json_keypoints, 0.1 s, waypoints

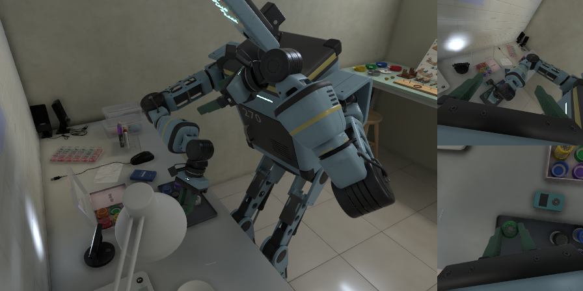R 444 -8 59, 36 6 -93, 18 -98 1, 33. L 400 94 480, 26 -81 -52, -86 -44 25, 110. Base. Camera 845 686 763, -53 -68 -50, -79 61 1
{"right": {"points": [401.3, -14.3, 171.1, 439.1, 18.3, 58.8, 448.8, -33.7, 59.4]}, "left": {"points": [368.7, 191.1, 542.7, 344.0, 65.2, 496.1, 456.2, 122.3, 463.7]}, "base": [0.0, 0.0, 0.000]}

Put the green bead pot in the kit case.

{"right": {"points": [427.6, -47.2, 184.0, 465.1, -16.9, 71.4, 474.2, -64.9, 72.1]}, "left": {"points": [368.9, 191.1, 542.6, 344.3, 65.2, 496.1, 456.4, 122.4, 463.5]}, "base": [0.0, 0.2, 0.000]}
